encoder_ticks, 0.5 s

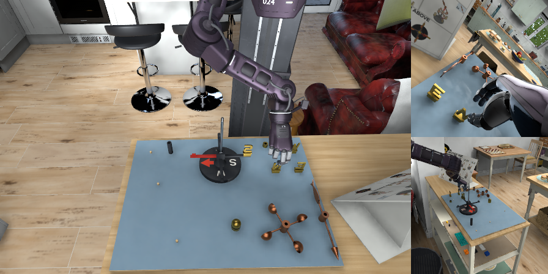R joints 72 11 -117 92 27 -62 101, 479 58 93, 0 0 -100, 98 18 0, 20, tips 13 23 105, 20 56 105, 5 56 105, -8 34 55, -18 33 50. Torso joints 888. Base. Camera 989 -81 721, -66 -12 -74, -16 99 -1
2872,2177,718,3097,2352,1344,3194,20,13,23,105,20,56,105,5,56,105,-8,34,55,-18,33,50,888,0,0,2048

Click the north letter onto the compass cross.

2789,2148,709,2979,2297,1402,3190,20,13,23,105,20,55,105,5,55,105,-8,34,55,-18,33,50,888,0,0,2048
